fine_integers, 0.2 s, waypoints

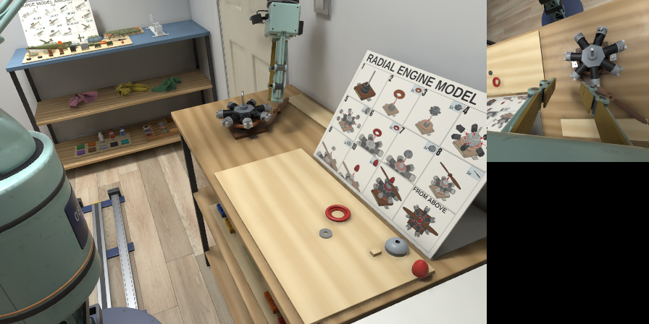R 724 195 926, -26 -26 -93, 25 91 -32, 65. Camera 292 -753 1353, 26 80 -53, 93 -36 -9
72440,19483,92634,-4326,-28549,4353,6545

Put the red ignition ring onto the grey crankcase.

70016,14384,93834,-7913,-27951,3962,6512
